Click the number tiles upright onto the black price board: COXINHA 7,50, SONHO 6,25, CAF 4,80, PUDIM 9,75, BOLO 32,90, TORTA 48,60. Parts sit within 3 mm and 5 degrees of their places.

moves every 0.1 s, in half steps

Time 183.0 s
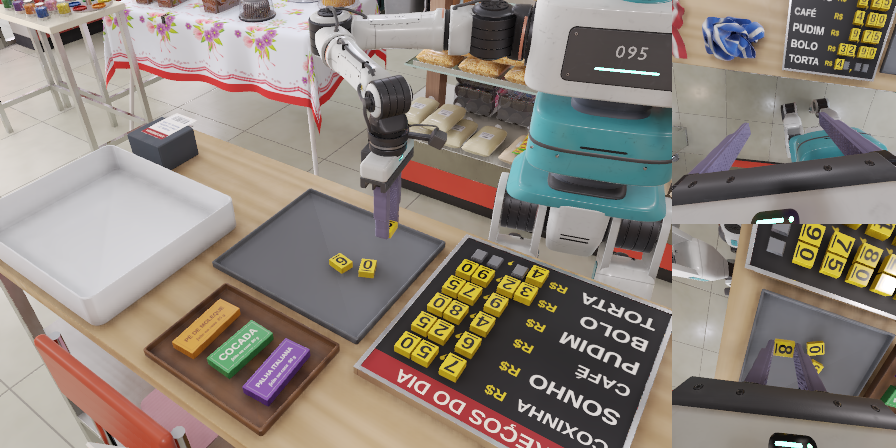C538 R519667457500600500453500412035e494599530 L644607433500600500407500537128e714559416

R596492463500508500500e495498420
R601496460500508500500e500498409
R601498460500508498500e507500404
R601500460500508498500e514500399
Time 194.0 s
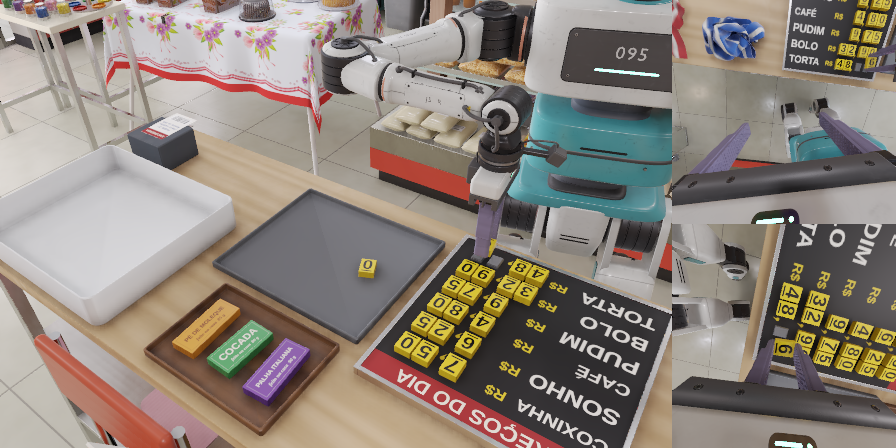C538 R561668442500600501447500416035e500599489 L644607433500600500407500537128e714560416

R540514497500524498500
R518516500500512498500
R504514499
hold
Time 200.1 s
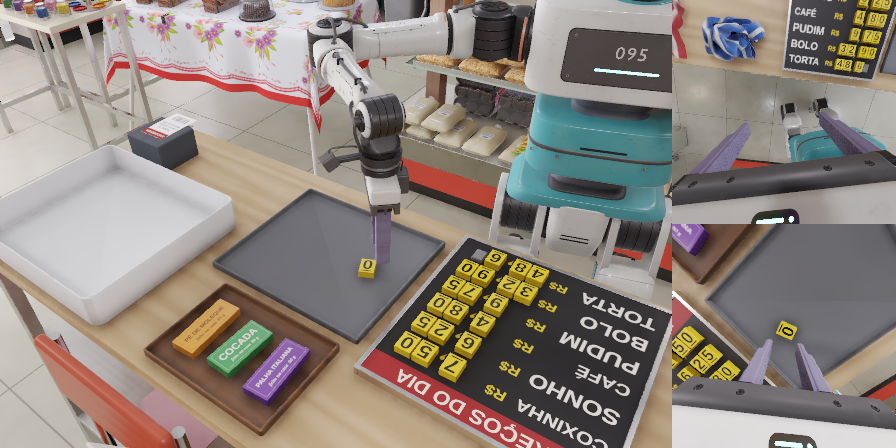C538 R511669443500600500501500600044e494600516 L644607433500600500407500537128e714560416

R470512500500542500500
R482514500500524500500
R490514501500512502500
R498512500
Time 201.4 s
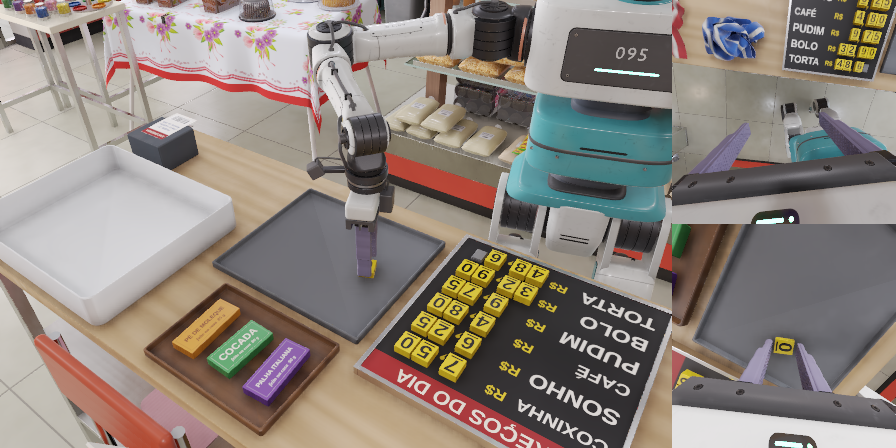C538 R506676443499600500523500597044e494601516 L644607433500600500407500537128e714560416

R502520500
R500512500
R500506500
hold
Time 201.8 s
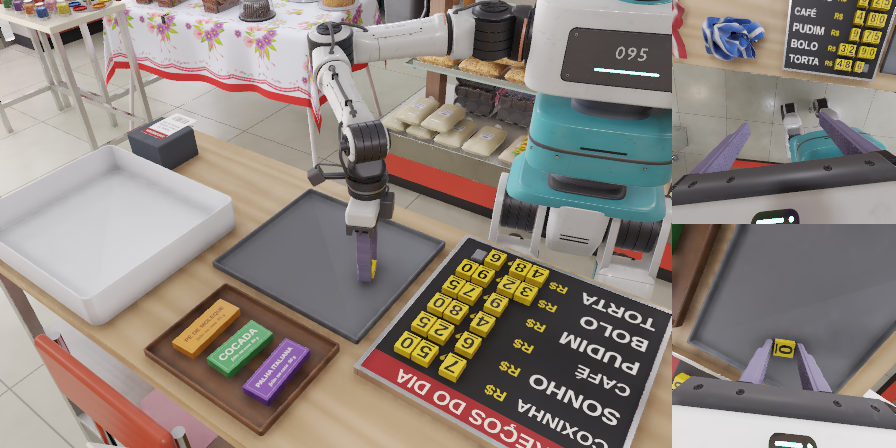C538 R506679443500600500523500597044e494602516 L644607433500600500407500537128e714560416

hold
R500498500498500500481
hold
hold
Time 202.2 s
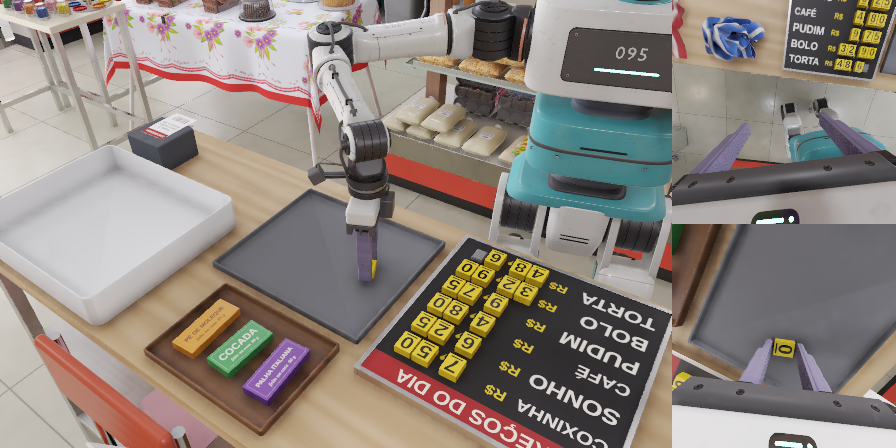C538 R506679443499600499523501597042e494602517 L644607433500600500407500537128e714560416

hold
hold
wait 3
R500492500
R500482500
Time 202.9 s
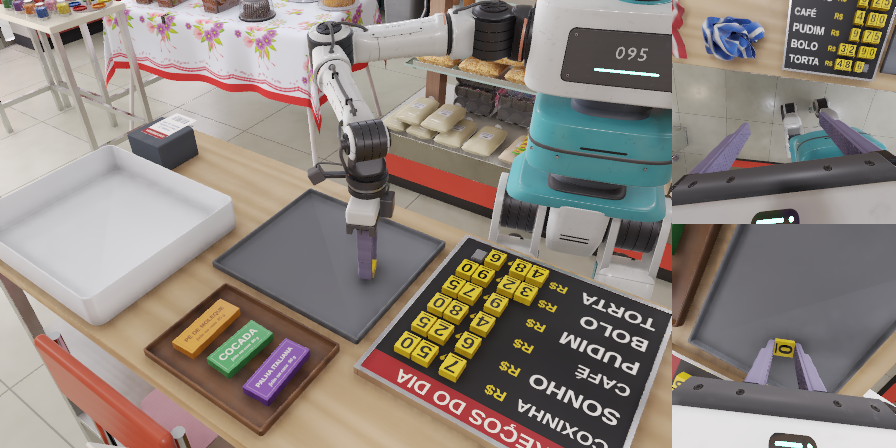C538 R506678443499600500523501597035e494601517 L644607433500600500407500537128e714560416

R500476500
R502474500
R506470501502492500500
R512470500502480500500
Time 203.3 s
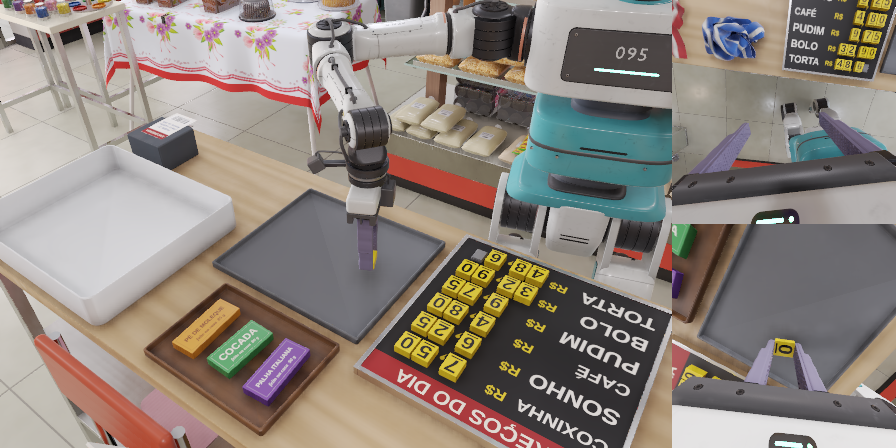C538 R507672443499600500521500598035e493600517 L644607433500600500407500537128e714560416

R524474501500464500500
R535478503500448500500
R543484504500434498500
R551490503502426498500
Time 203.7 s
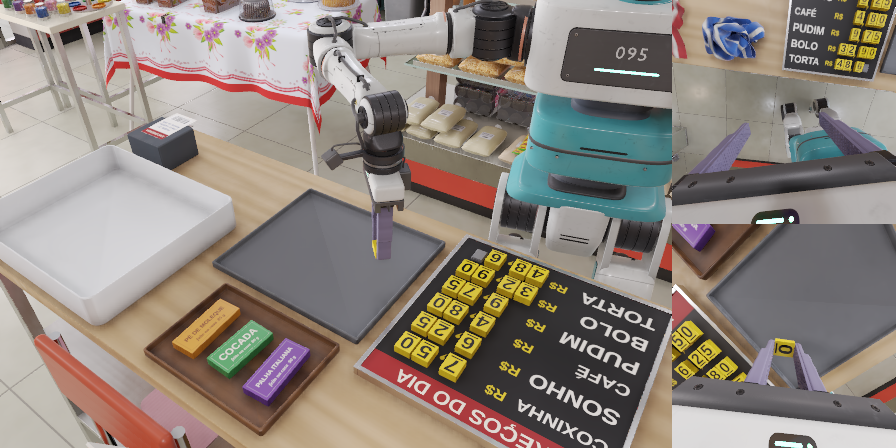C538 R514667444500600499483501598035e493599516 L644607433500600500407500537128e714560416

R553496503502422500500e498494486
R551500503500422500500
R551500505500422500500
R551500505500422500500
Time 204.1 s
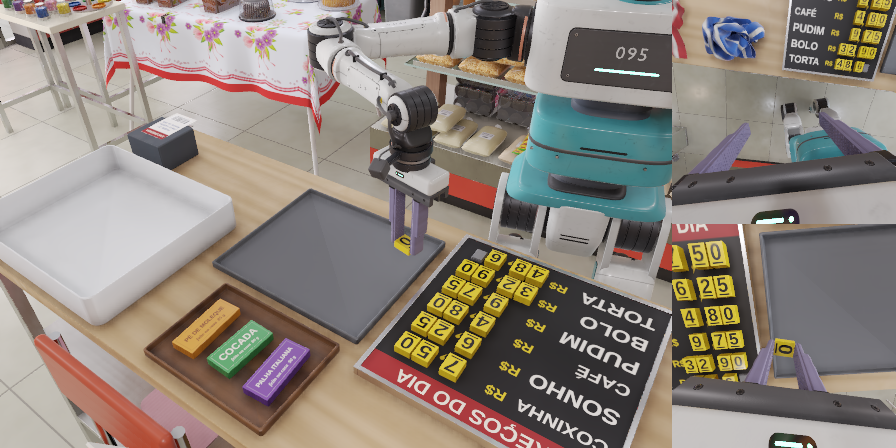C538 R526667444500600500430500571035e494599513 L644607433500600500407500537128e714560416

R553500503500422498500
R553500503500422498500
R551500503500422500500e502494473
R551500505500422500500
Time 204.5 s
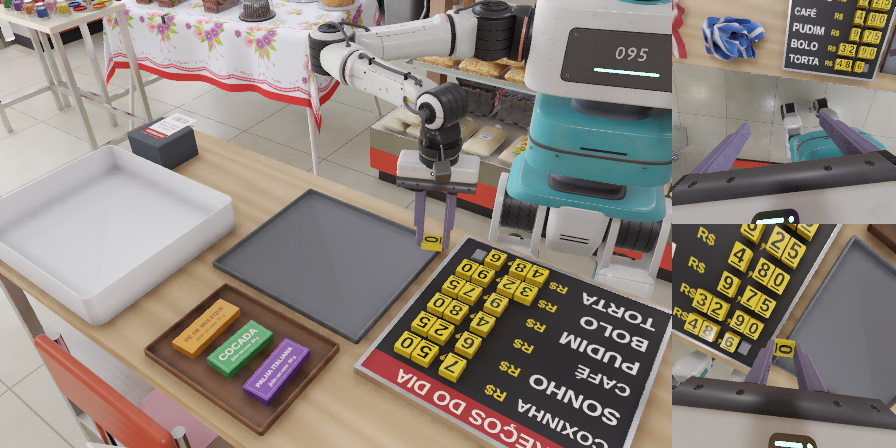C538 R537667445500600499402500518035e494599507 L644607433500600500407500537128e714560416

R553500505500422500500
R551500505502422500500
R551502503502422500500
R551504503500424498500
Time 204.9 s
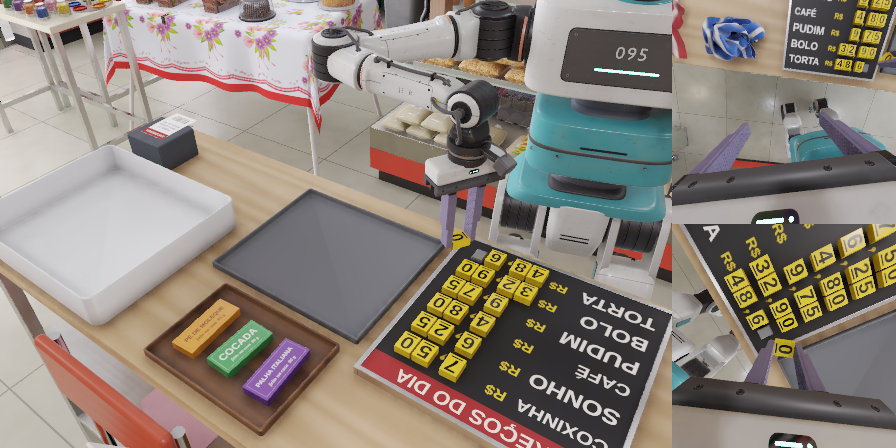C538 R549667446500600500409500459035e496599499 L644607433500600500407500537128e714560416

R547506504500430498500e510500468
R539510503500440498500e510496470
R527512502500458500500e505502481
R516514502498476500500
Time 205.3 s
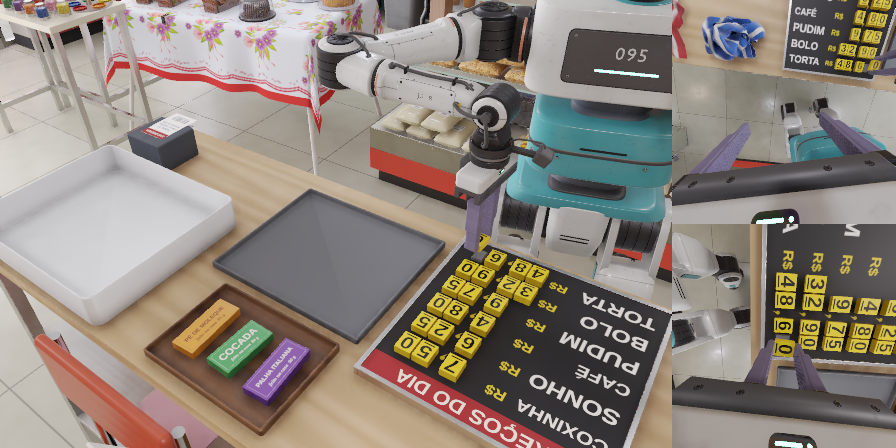C538 R557669447500600501436501423035e498600493 L644607433500600500407500537128e714560416

R508514499498490500500
R502512500
R500508500
R500504500502500500500
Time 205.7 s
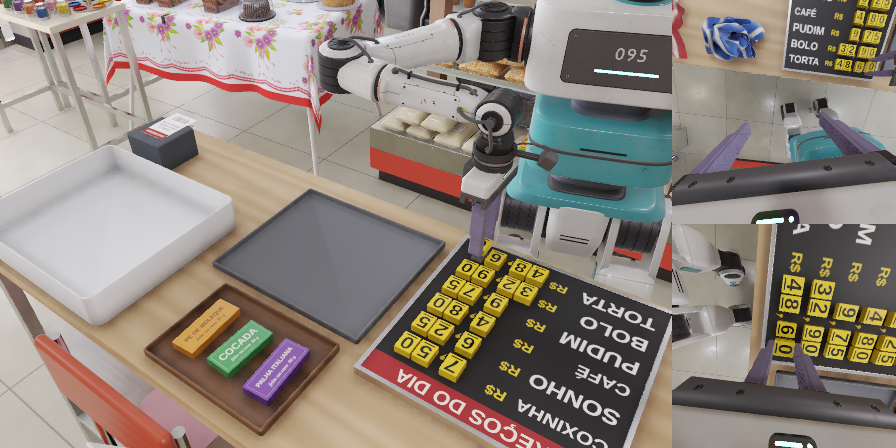C538 R559671447500600500440500420035e499601492 L644607433500600500407500537128e714560416

hold
R498498500500500500500
hold
R500500500
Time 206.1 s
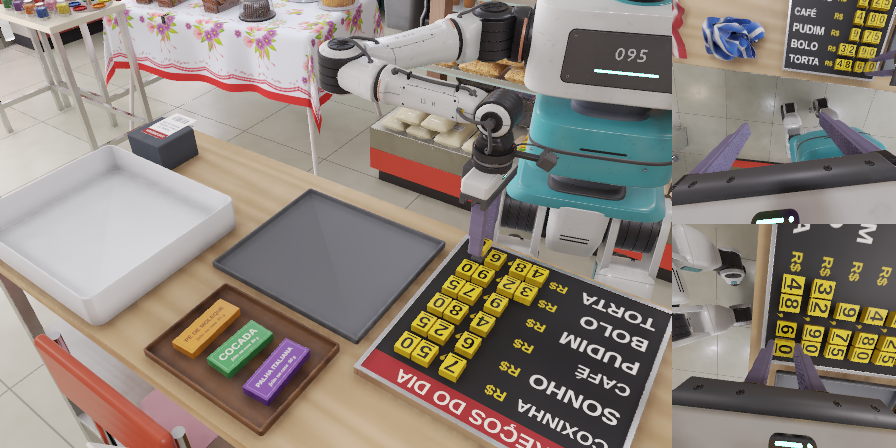C538 R558671447500600500440500420035e499601492 L644607433500600500407500537128e714560416

hold
hold
hold
R500508500
R500516500
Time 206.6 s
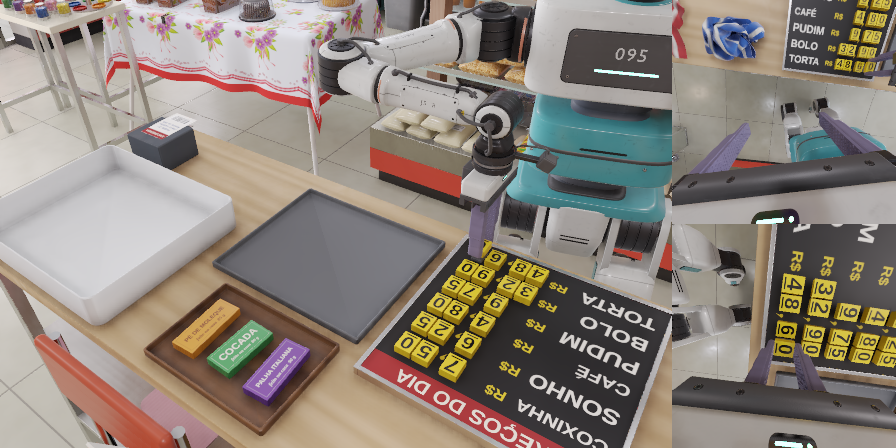C538 R559673447500600500440500420035e499601492 L644607433500600500407500537128e714560416

R500518500
R500516500
R502516500
R500516500
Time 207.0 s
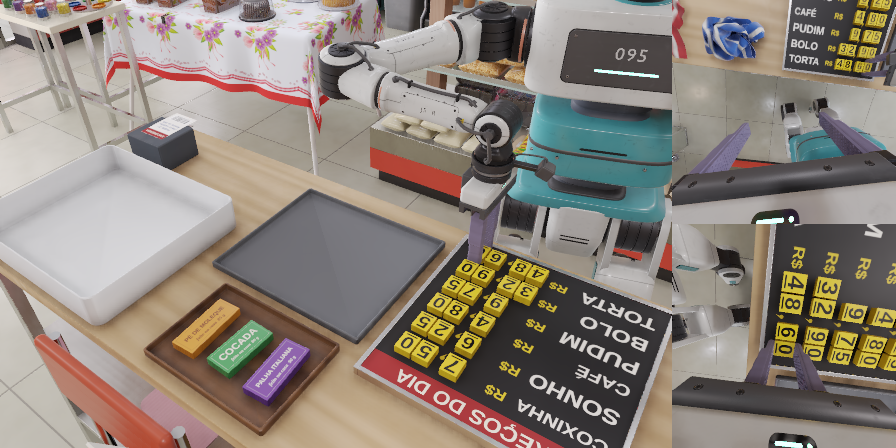C538 R559676447500600500440500420035e499603492 L644607433500600500407500537128e714560416

R500516500
R500524500
R500528500
R500530500
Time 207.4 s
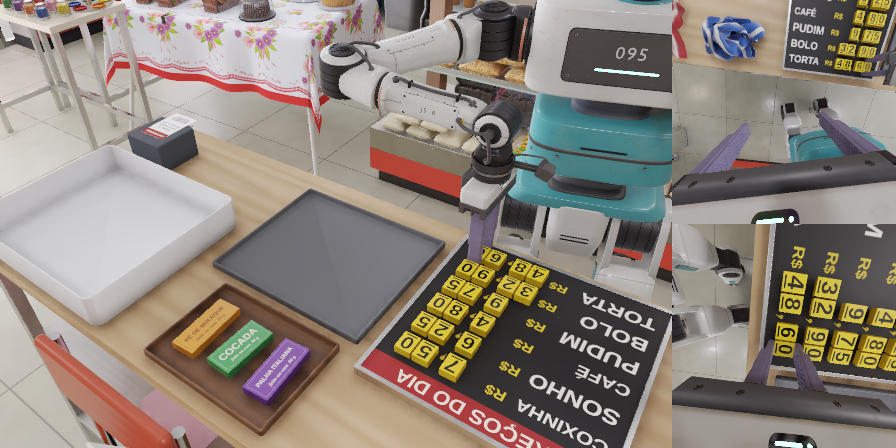C538 R559676447500600500440500420035e499603492 L644607434500600500407500537128e714560416

hold
hold
R500520500
R500510500
R500504500
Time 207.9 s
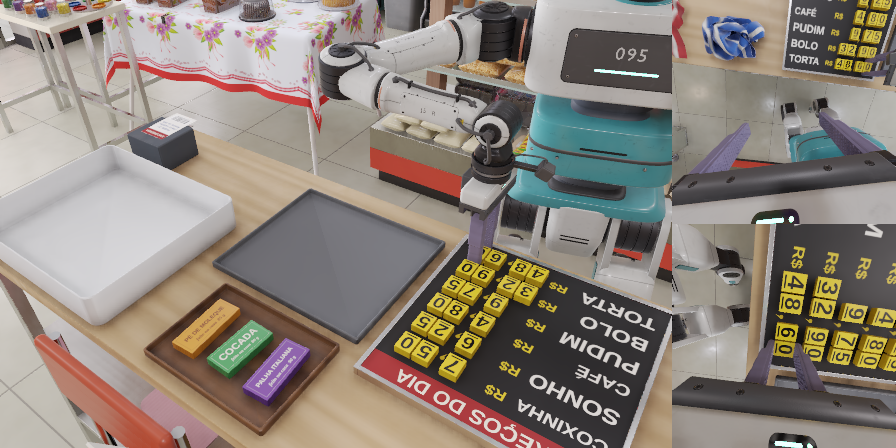C538 R559676447500600500440500420035e499603492 L644607433500600500407500537128e714560416

R500498500
R500496500
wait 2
R500498500500500500510
R500500500500500500506
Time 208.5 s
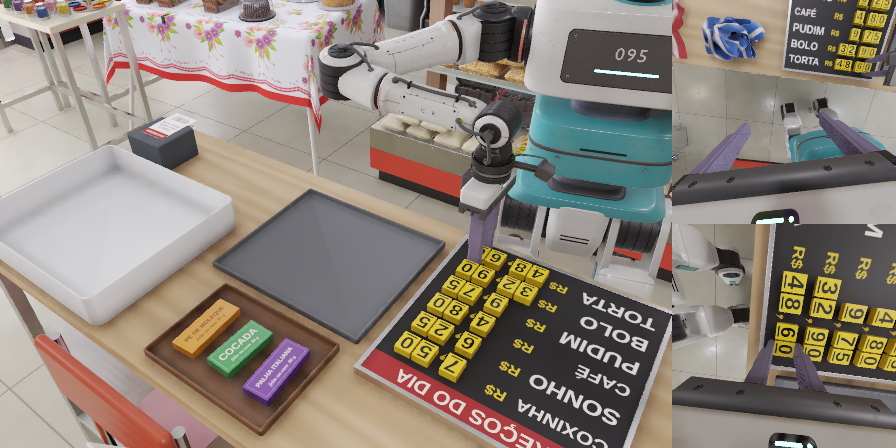C538 R559676447500600500440500420035e499603492 L644607433500600500407500537128e714560416

hold
hold
hold
hold
hold
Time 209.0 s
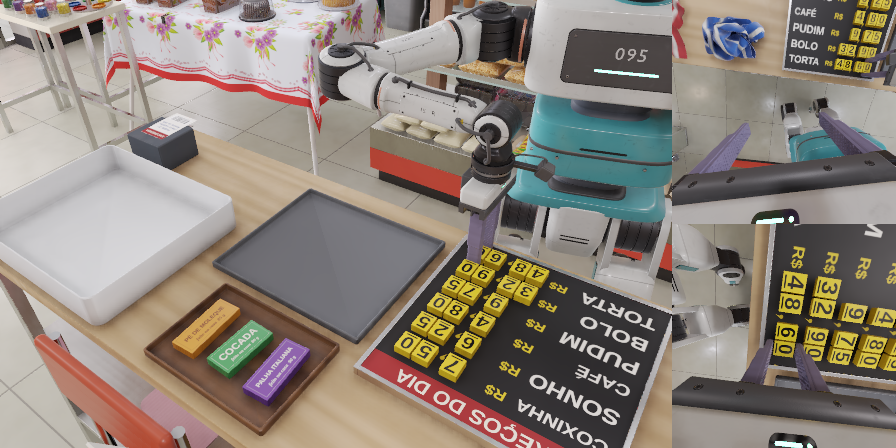C538 R559676447500600500440500420041e499603492 L644607433500600500407500537128e714560416

R500492500
R500482500
R500476500
R500472500500500500540
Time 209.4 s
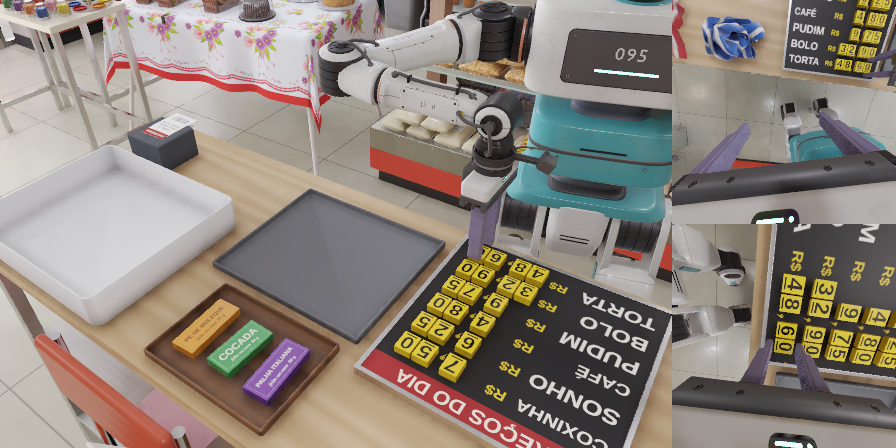C538 R559672447500600500440500420041e499602492 L644607433500600500407500537128e714560416

R500474502500500500540
R503476506500500500540
R507464509500500500540
R510448513500500500540e502470498 Le500500498
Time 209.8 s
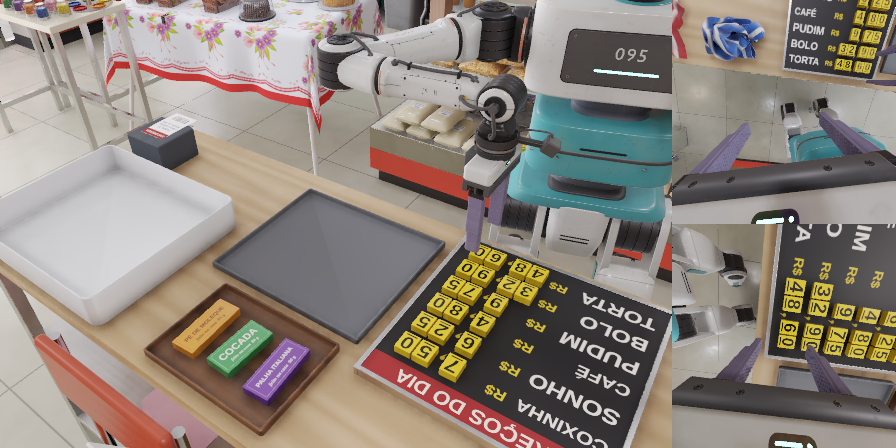C538 R560664448500600500440500420085e498599493 L644607433500600500407500537128e714560416

R512436514500500500540e502464498
R512428516502500500532e503466495
R512432516e505464495
R510442515
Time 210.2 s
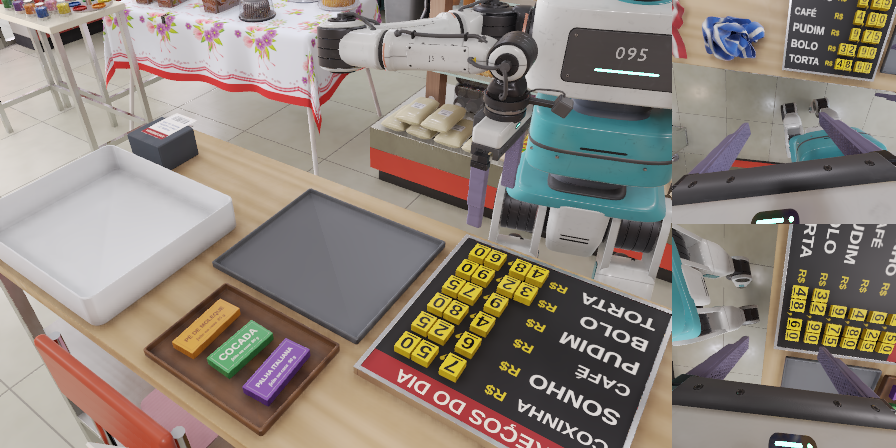C538 R562649452500600500440500420128e499591492 L644607433500600500407500537128e714560415

R507460509
R505476505
R502490502
hold
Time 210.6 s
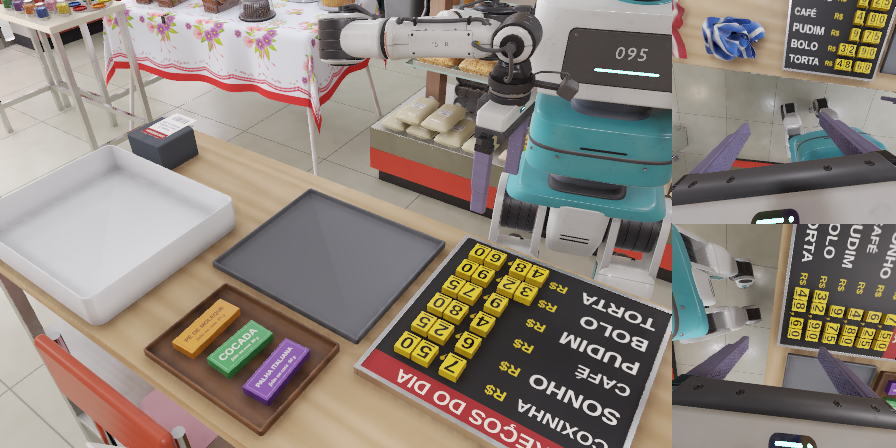C538 R563645453500600500440500420128e499588492 L644607433500600500407500537128e714560415

R500500500
hold
hold
hold
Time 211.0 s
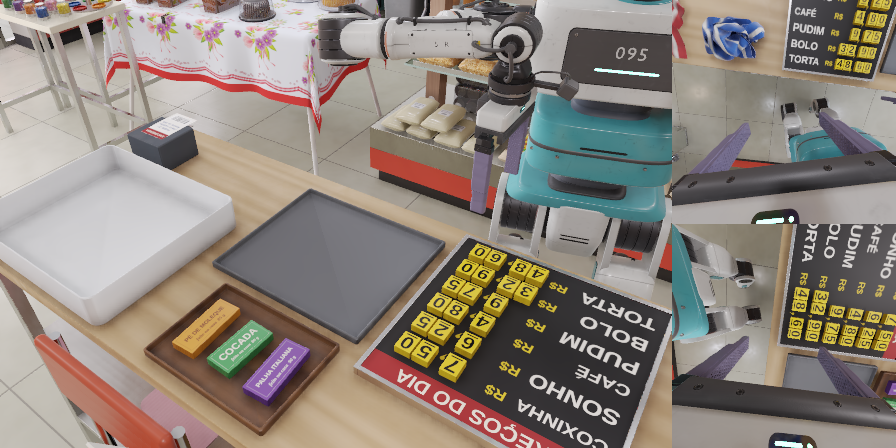C538 R563645453500600500440500420128e499588492 L644607433500600500407500537128e714560415

hold
hold
hold
hold
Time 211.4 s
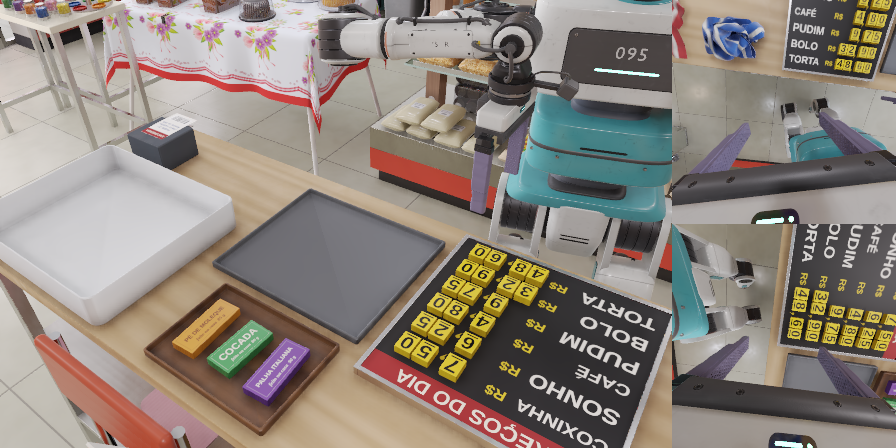C538 R563645453500600500440501420128e500588492 L644607433500600500407500537128e714560415

done
